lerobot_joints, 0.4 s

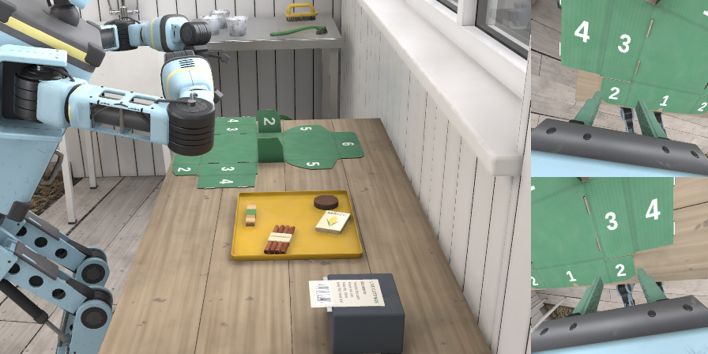R joints 111 33 -78 125 83 -90 104, 402 -72 88, 5 17 -98, -23 -96 -17, 60. L joints 111 56 -76 110 93 -90 41, 483 248 86, -3 -17 -99, -23 -96 17, 60. Torso joints 331. Base. Camera 204 -1667 669, 22 89 -40, 97 -25 -3
{"right_j1.pos": 111.0, "right_j2.pos": 33.3, "right_j3.pos": -78.1, "right_j4.pos": 125.4, "right_j5.pos": 82.9, "right_j6.pos": -90.4, "right_j7.pos": 103.8, "right_grip.pos": 55, "left_j1.pos": 111.0, "left_j2.pos": 55.7, "left_j3.pos": -76.1, "left_j4.pos": 110.3, "left_j5.pos": 92.9, "left_j6.pos": -90.0, "left_j7.pos": 40.7, "left_grip.pos": 54, "t1.pos": 330.5, "forward.pos": 0.0, "left.pos": 0.0, "turn_left.pos": 0.0}

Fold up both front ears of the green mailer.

{"right_j1.pos": 109.0, "right_j2.pos": 31.0, "right_j3.pos": -84.1, "right_j4.pos": 125.3, "right_j5.pos": 78.8, "right_j6.pos": -90.6, "right_j7.pos": 106.6, "right_grip.pos": 55, "left_j1.pos": 107.4, "left_j2.pos": 56.3, "left_j3.pos": -79.2, "left_j4.pos": 113.7, "left_j5.pos": 85.6, "left_j6.pos": -88.4, "left_j7.pos": 42.9, "left_grip.pos": 54, "t1.pos": 330.0, "forward.pos": -0.1, "left.pos": 0.0, "turn_left.pos": 0.0}
